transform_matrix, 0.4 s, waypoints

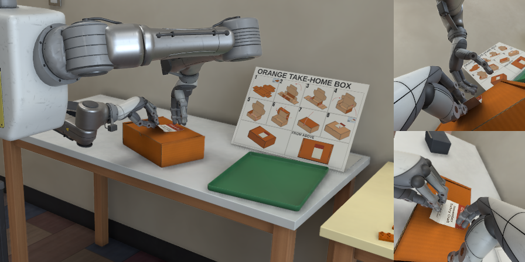R 642 -78 885, -17 -19 -97, 61 75 -25, 59, tips 12 13 134, 25 88 135, 7 89 135, -12 89 131. L 604 1 870, 71 -24 -66, -63 21 -75, 0, tips 17 -42 134, 25 -54 135, 6 -56 134, -11 -53 131. Base. Camera -714 -1077 1394, 78 54 -31, 57 -82 4
right matrix: -0.771 0.614 -0.166 0.642 0.636 0.748 -0.189 -0.078 0.009 -0.251 -0.968 0.885; gripper: 0.059; thumb: 0.012 0.013 0.134; index: 0.025 0.088 0.135; middle: 0.007 0.089 0.135; ring: -0.012 0.089 0.131
left matrix: -0.319 -0.629 0.709 0.604 -0.948 0.212 -0.239 0.001 0.000 -0.748 -0.664 0.870; gripper: 0.000; thumb: 0.017 -0.042 0.134; index: 0.025 -0.054 0.135; middle: 0.006 -0.056 0.134; ring: -0.011 -0.053 0.131
base: 0.000 0.000 0.000

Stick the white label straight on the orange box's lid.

right matrix: -0.771 0.616 -0.162 0.652 0.637 0.748 -0.186 -0.050 0.007 -0.247 -0.969 0.865; gripper: 0.060; ring: -0.012 0.089 0.132
left matrix: -0.320 -0.678 0.662 0.601 -0.948 0.230 -0.222 0.002 -0.001 -0.699 -0.715 0.865; thumb: 0.014 -0.050 0.132; index: 0.024 -0.049 0.133; middle: 0.006 -0.052 0.132; ring: -0.011 -0.052 0.130
